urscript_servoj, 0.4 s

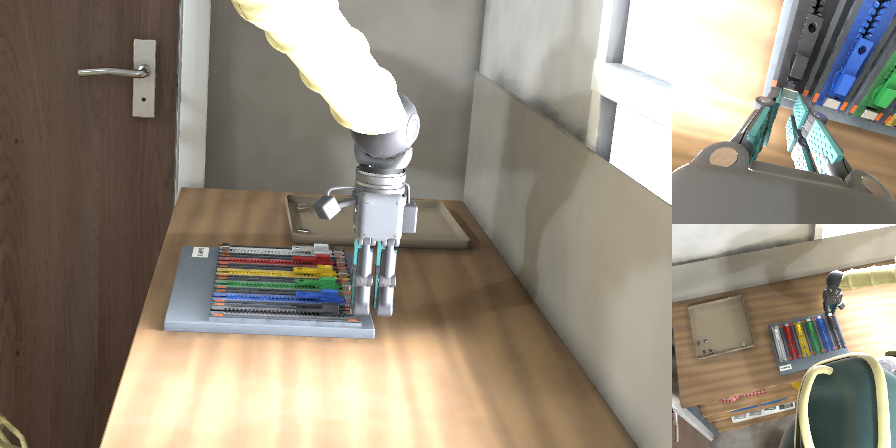R joints 50 87 95 108 76 57 58, 500 -606 46, 1 0 -100, 54 84 0, 19. Torso joints 830. Base. Camera -390 -1676 509, 59 77 -26, 80 -59 6
servoj([0.8789, 1.5243, 1.6534, 1.8829, 1.3224, 1.0014, 1.0046])
rq_move(212)
set_torso([0.830])
set_base([0.000, 0.000, 0.0000])

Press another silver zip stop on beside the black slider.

servoj([0.8754, 1.5148, 1.6432, 1.8707, 1.3173, 0.9886, 1.0054])
rq_move(254)
set_base([0.000, 0.000, -0.0003])
